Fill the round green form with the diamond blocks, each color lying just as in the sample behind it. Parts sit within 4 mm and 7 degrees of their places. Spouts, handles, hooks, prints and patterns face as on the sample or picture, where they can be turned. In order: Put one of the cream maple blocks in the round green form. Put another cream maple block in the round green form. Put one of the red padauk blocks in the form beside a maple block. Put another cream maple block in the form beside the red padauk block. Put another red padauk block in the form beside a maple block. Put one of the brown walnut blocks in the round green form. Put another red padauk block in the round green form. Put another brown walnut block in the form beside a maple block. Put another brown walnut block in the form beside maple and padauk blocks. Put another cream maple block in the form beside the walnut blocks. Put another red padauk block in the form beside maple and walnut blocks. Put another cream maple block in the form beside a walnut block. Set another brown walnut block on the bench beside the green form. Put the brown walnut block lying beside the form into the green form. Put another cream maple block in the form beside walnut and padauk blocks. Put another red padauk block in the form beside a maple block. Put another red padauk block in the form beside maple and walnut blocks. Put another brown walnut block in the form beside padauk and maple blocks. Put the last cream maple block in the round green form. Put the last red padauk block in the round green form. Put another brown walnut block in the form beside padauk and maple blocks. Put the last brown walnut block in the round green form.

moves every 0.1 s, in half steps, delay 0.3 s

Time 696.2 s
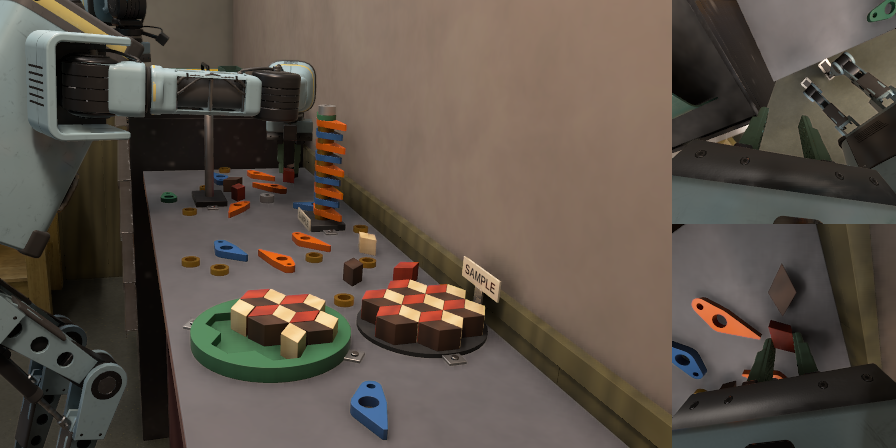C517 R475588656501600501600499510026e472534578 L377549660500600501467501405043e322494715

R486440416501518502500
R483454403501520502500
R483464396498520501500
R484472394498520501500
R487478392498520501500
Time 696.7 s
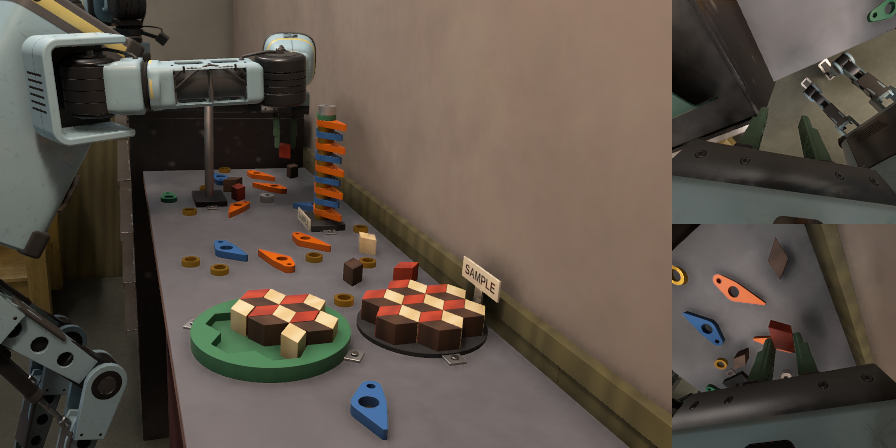C517 R473572646501600501600499500026e476525566 L377549660500600501467501406043e322495715

R489482391498520501500
R489488388498520501500
R490492389498520501500e483500390
R493496390498520501500e472502389
R495500389498520501500
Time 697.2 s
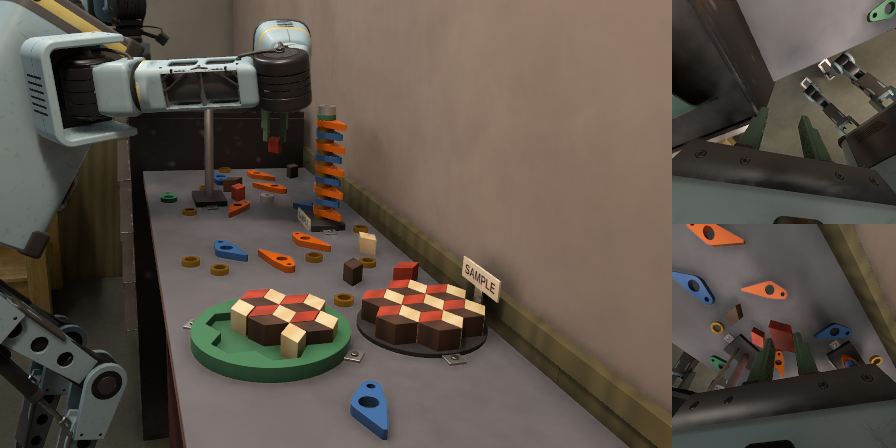C517 R469563614501600501598500480026e478523538 L377549660500600500467500405043e322495715

R495504389498520501500
R495506389500520500500
R496510390500520500500
R499514390498520501500
R499516390498520501500
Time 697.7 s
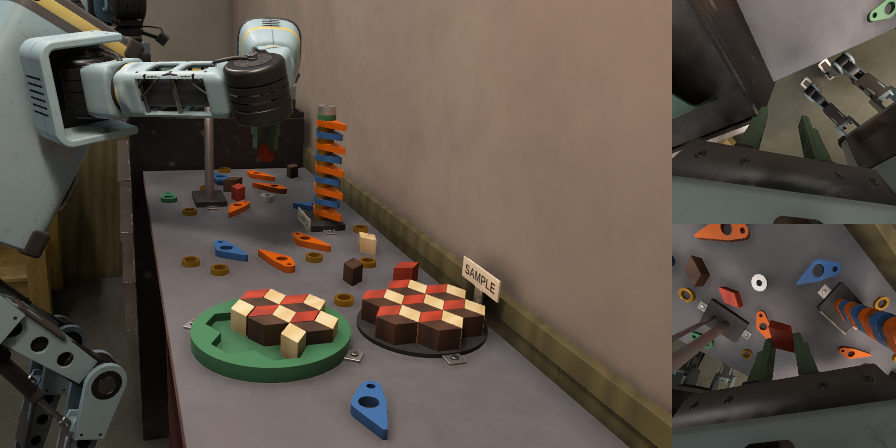C517 R467562584500600501592500462026e470525508 L377549660500600500467500405043e322495715

R500516392500518500500e407524410
R500518392500518500500e402528420
R502518391500520500500e395526431
R502518391500520500500e391512441
R499518390498520501500e389488451
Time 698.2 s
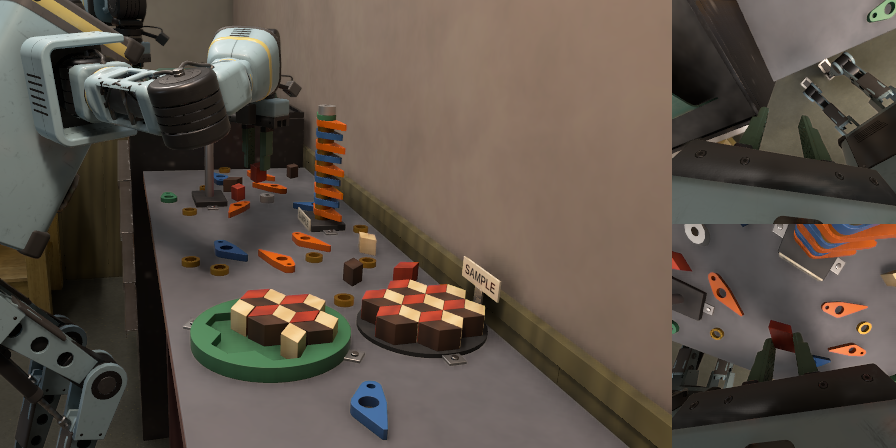C517 R466566554500600502584501445026e448530481 L377549660500600501467501406043e322495715

R500516389497520500500e386474458
R500514389499520498500e395484472
R502514391500520500500e407498480
R502514391500520500500e422506489
R502512391499518498500e431504494
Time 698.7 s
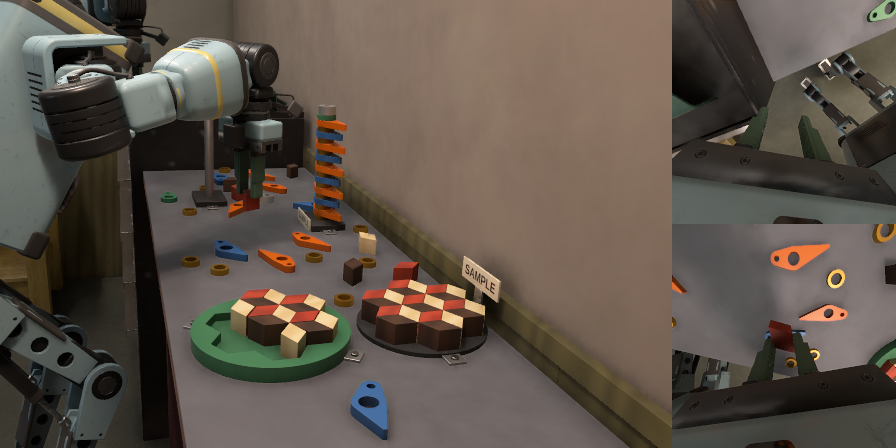C517 R466571524500600501572501430026e417531465 L377549660500600501467500406043e322495715

R499512390497518500500e441506497
R499510390498520501500e456504500
R500508389500520500500e462502500
R500508389500520500500e470500501
R499504390497520500500e483500501
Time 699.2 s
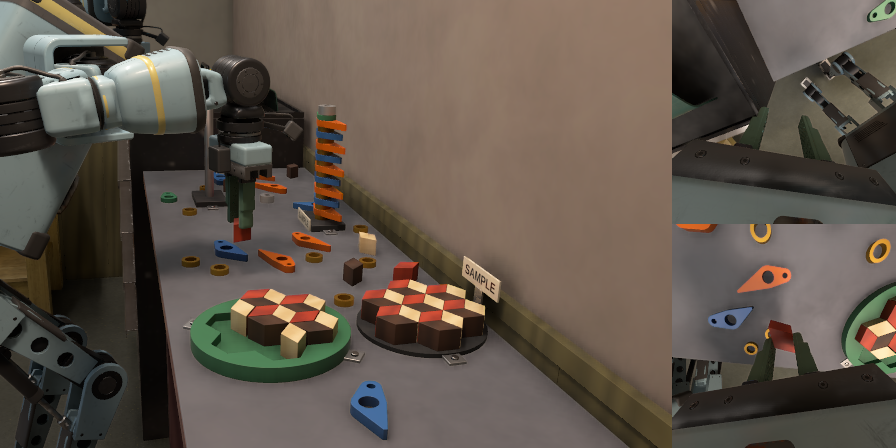C517 R466575493501600501558501419026e396531462 L377549660500600501467501405043e322495715

R500502392497520500500e493498501
R501504399499520498500e500496500
R501506412499518498500e503498500
R501508438498516501500e503500500
R501510463498512501500
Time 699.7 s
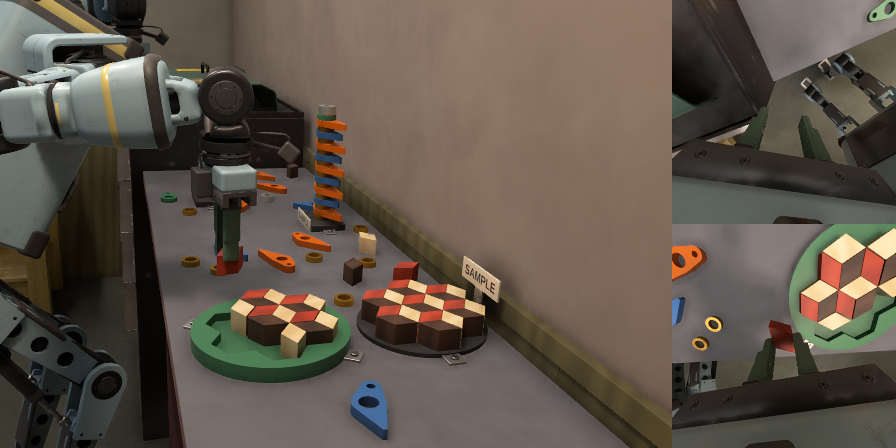C517 R466577463501600501541501409026e389532462 L377549660500600501467501405043e322495715

R501506486
R500502497
hold
hold
R500506500500502500500
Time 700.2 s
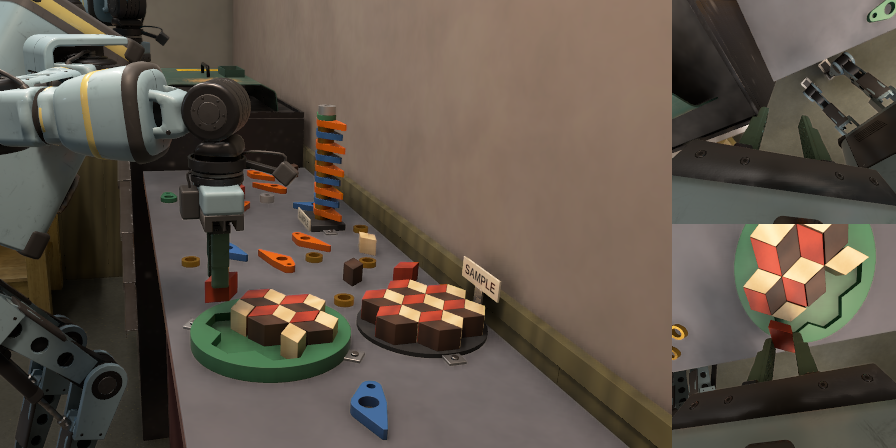C517 R466579448500600501530501404026e390531462 L377549660500600501467501405043e322495715

R500514500
R500518500
R500520500
R502520499
R506518498
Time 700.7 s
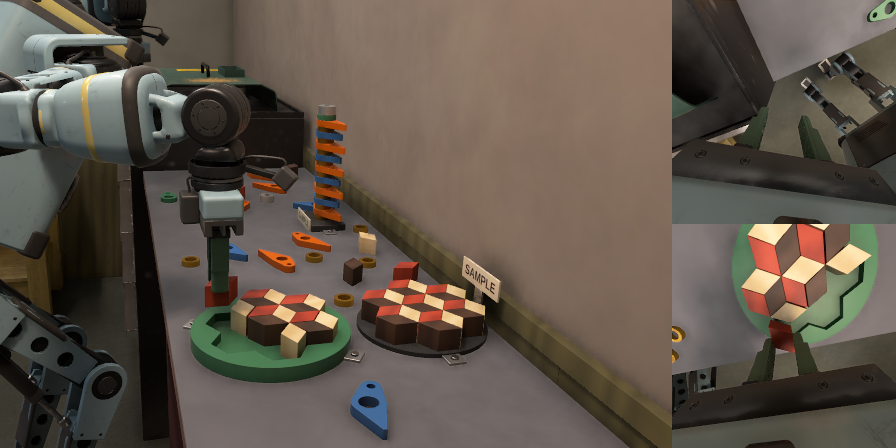C517 R466581448501600501529501404026e390532462 L377549660500600501467501406043e322495714

R504514499
R503514500
R500516500e496512501
R498518501e496514501
R498512501
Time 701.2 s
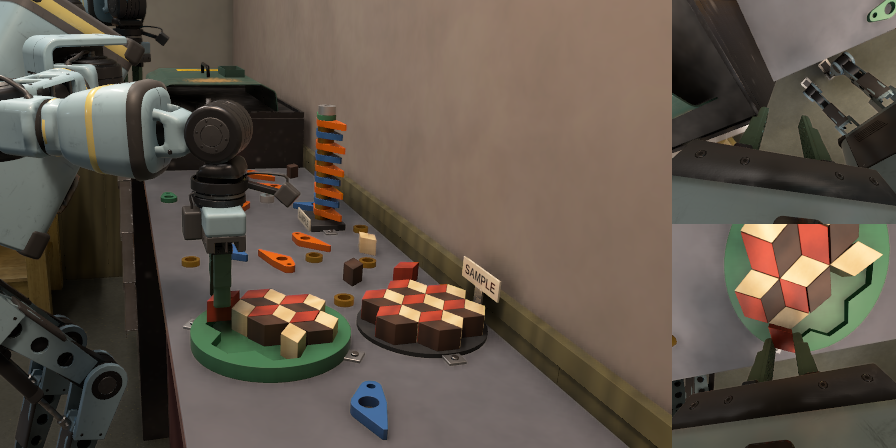C517 R467586448500600501529500404026e391533462 L377549660500600501467501406043e322495714

R500504500
hold
hold
R500500500500500500510
R500500500500500500505
hold
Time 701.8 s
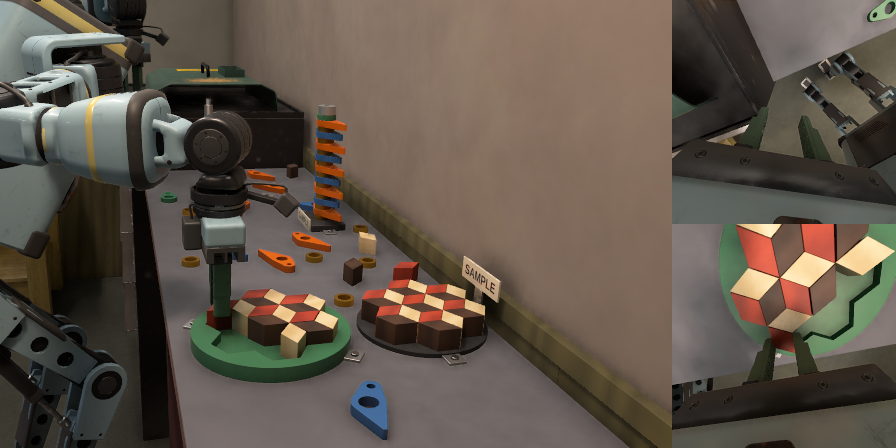C517 R467589448501600501529500404026e390535462 L377549660500600501467501405043e322495715

hold
R501490502
R501474504
R499464527500498500500
R498464561500494500500e490492500
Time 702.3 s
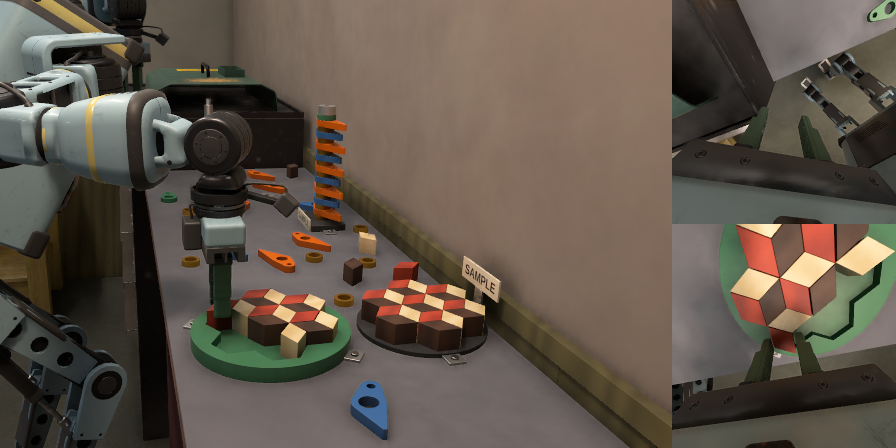C517 R467588448501600501529500404031e390535462 L377549660500600501467501405043e322495715

R498474589502490499512e493500501
R496488603502486499500e496502501
R494498607500484500500e503502500
R495500609500484500500e513502500
R498500609501486502500e522502498
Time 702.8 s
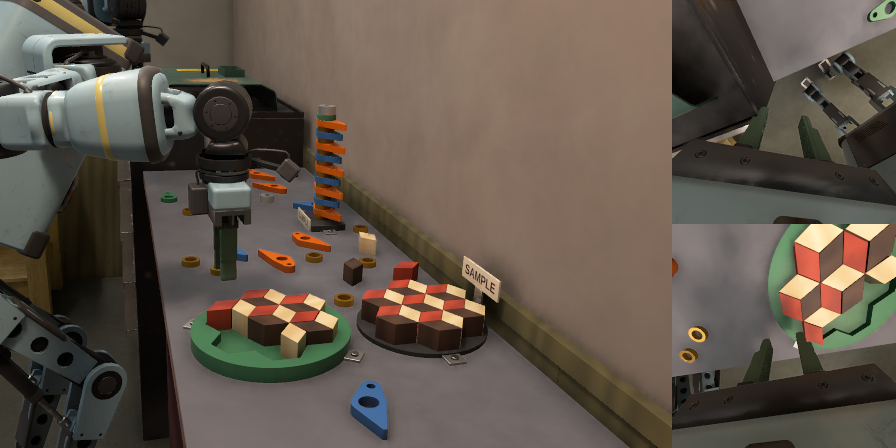C517 R466580463501600501534500406041e389533462 L377549660500600501467501405043e322495714

R497502611501486502500e529502497
R497500611502484499500e538500500
R495500609502484499500e547500501
R495500609501484502500e561498502
R495502609501484502500e572496506
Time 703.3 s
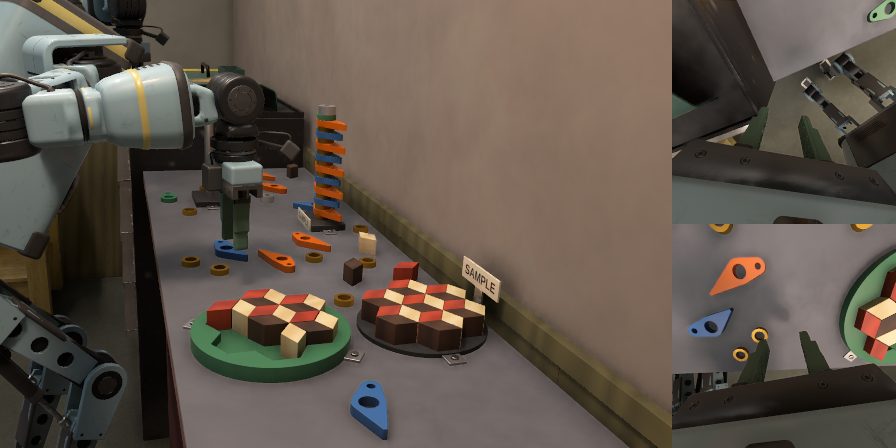C517 R465580493501600500547500412043e393533462 L377549660500600501467501405043e322495714

R495502609501486502500e580496510
R495500609502486499500e589496518
R495500609502484499500e601498529
R495500609501484502500
R495500609501484502500
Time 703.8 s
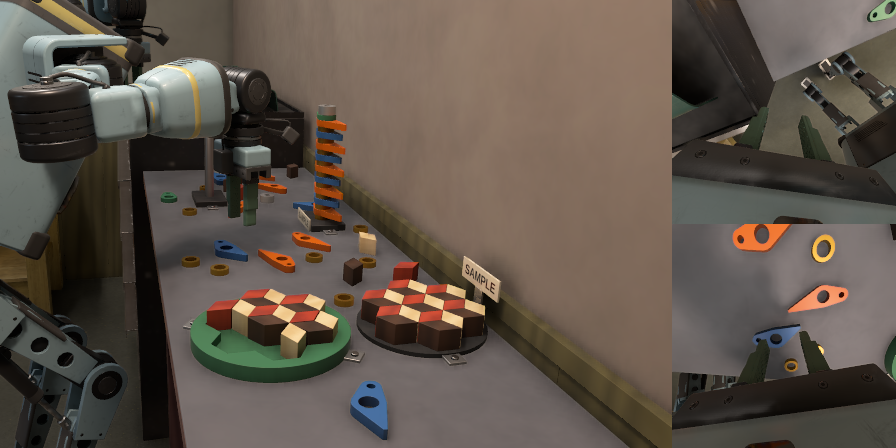C517 R464580523501600501560500420043e411532464 L377549660500600501467501405043e322495714

R494500607500484500500
R493500609500486500500
R493500609502486499500
R493500609503484500500
R493500609501484502500
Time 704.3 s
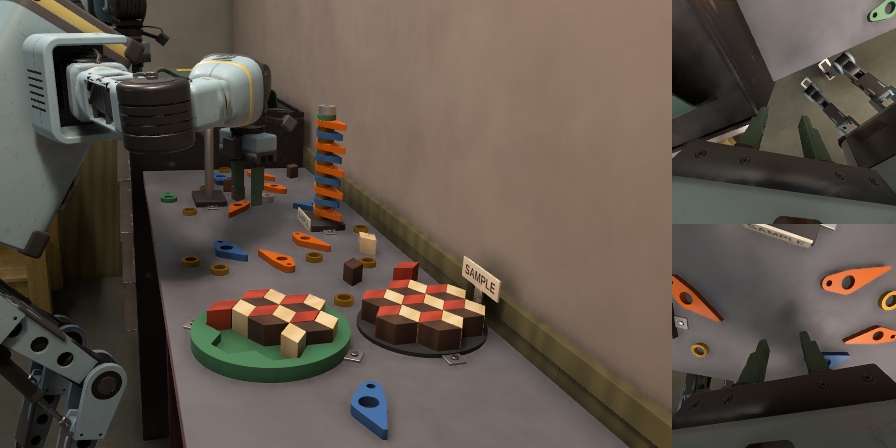C517 R463580553501600500571500430043e441530475 L377549660500600501467501405043e322495715

R493500609500486500500
R491500610500484500500
R487500608502484499500e555494613
R485500605502484499500e543494614
R475502597502484499500e531496611
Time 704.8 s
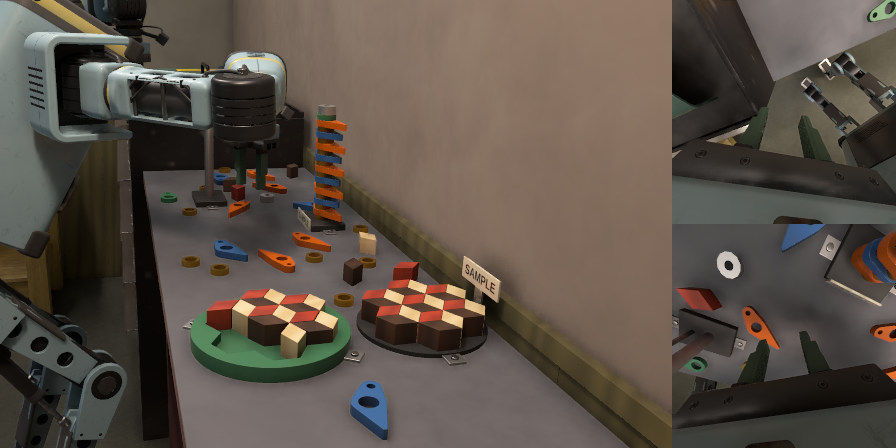C517 R461580583500600501580500440043e467530502 L377549660500600501467501406043e322495714

R459506582500486500500e522502598
R457512558501488502500e510502576
R470520532501488502500
R486516514
hold
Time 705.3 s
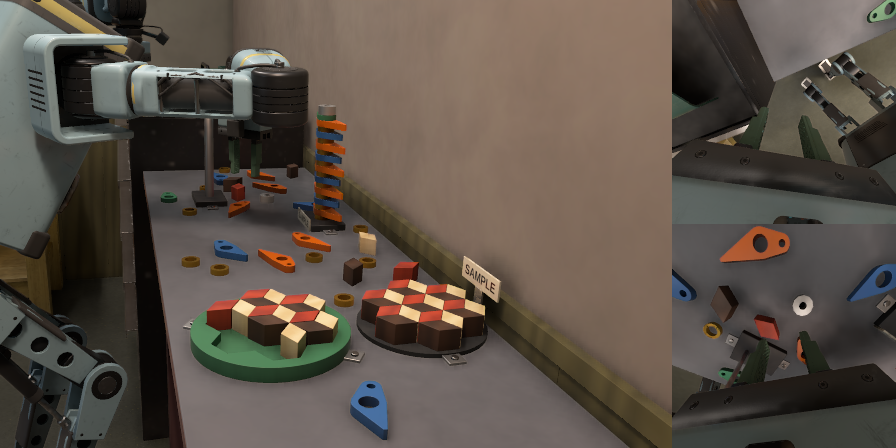C517 R453581608500600500588500453043e478529533 L377549660500600501467501405043e322495714

R498502501
hold
hold
R501510502
R501520504
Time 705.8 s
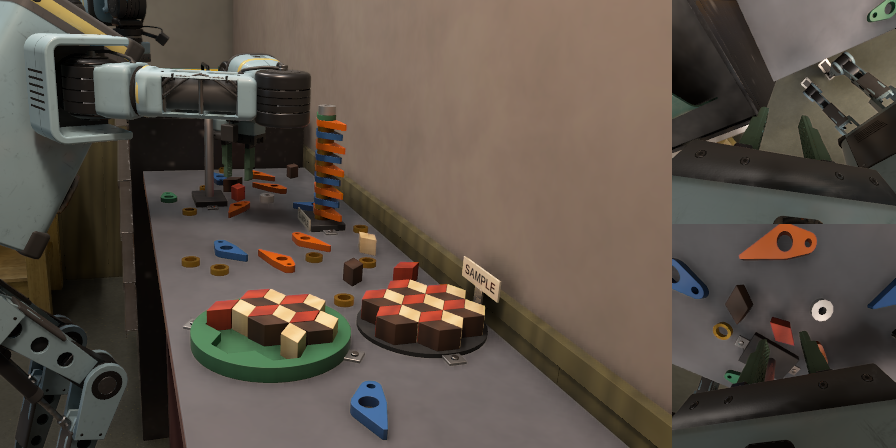C517 R450584611500600501590500456043e478531539 L377549660500600501467501406043e322495714

R500524503
R501522502
R500514500
R500506500
R500502500
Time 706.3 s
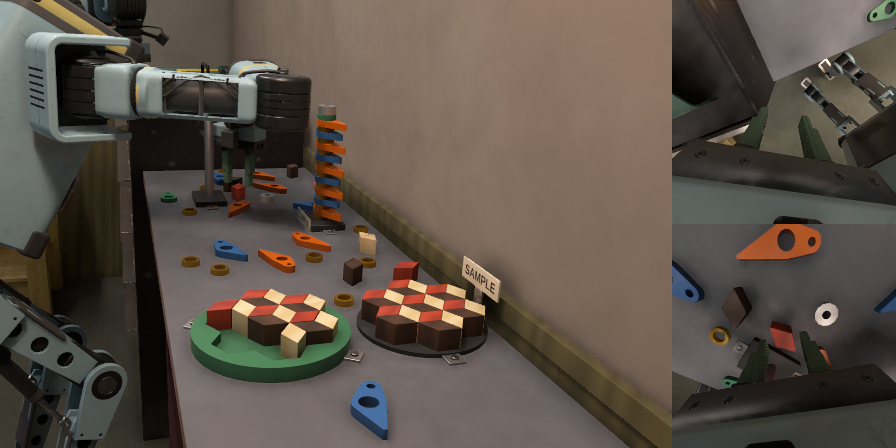C517 R450588612500600501590500456043e478532540 L377549660500600501467501405043e322495714

hold
R500500500500498500480
hold
hold
hold
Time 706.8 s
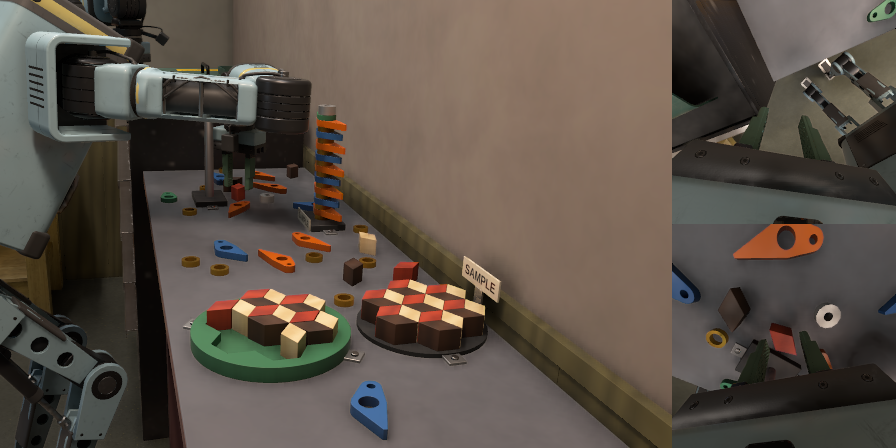C517 R450589612500600501590500456043e478533540 L377549660500600501467501405043e322495714

R500496500
R500482500499500498496
R502462496499502498500
R513442484500506500500
R529432466501512502500
R545450441500516500500e488476428
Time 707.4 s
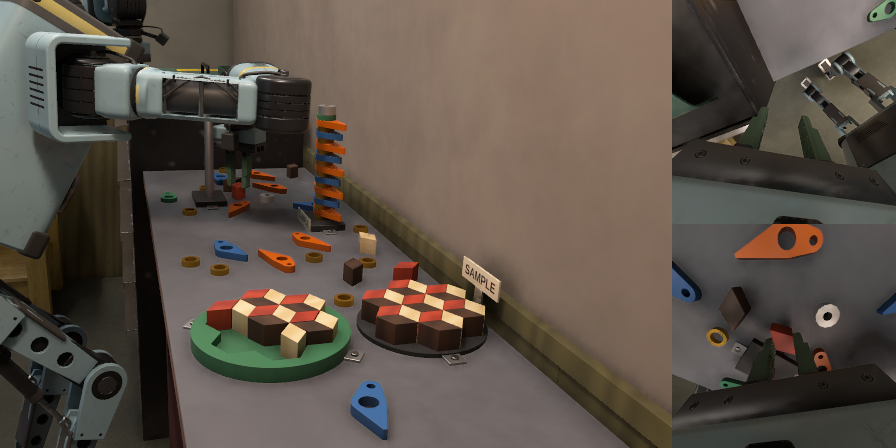C517 R450588612500600501590500457026e478533540 L377549660500600501467501405043e322495714

R550476419500518500500e479490401
R537492403500520500500e469500391
R520498394498520501500e460504386
R510500392498518501500e447506386
R506502390500518500500
